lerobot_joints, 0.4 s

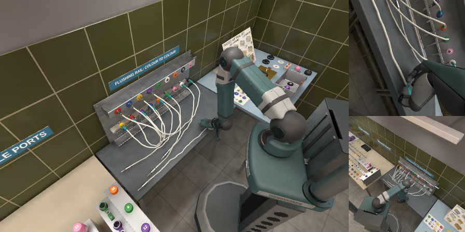R joints 43 68 130 -61 -36, 337 -272 1, -10 -39 -91, 97 -26 0, 7, tips 17 31 106, 18 63 108, 7 43 74. Torso joints 790. Base. Camera 335 516 983, 18 -63 -75, -96 -28 1
{"j1.pos": 43.3, "j2.pos": 67.9, "j3.pos": 130.0, "j4.pos": -61.1, "j5.pos": -36.2, "grip.pos": 7, "thumb_x.pos": 17.5, "thumb_y.pos": 31.3, "thumb_z.pos": 106.2, "index_x.pos": 17.7, "index_y.pos": 63.1, "index_z.pos": 107.9, "middle_x.pos": 6.5, "middle_y.pos": 43.2, "middle_z.pos": 74.1, "t1.pos": 789.8, "forward.pos": 0.0, "left.pos": 0.0, "turn_left.pos": 0.0}

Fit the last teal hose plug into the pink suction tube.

{"j1.pos": 43.0, "j2.pos": 68.9, "j3.pos": 129.4, "j4.pos": -61.4, "j5.pos": -36.0, "grip.pos": 2, "thumb_x.pos": 17.1, "thumb_y.pos": 35.5, "thumb_z.pos": 105.9, "index_x.pos": 17.9, "index_y.pos": 58.4, "index_z.pos": 107.9, "middle_x.pos": 6.5, "middle_y.pos": 43.1, "middle_z.pos": 74.3, "t1.pos": 789.6, "forward.pos": 0.0, "left.pos": 0.0, "turn_left.pos": 0.0}
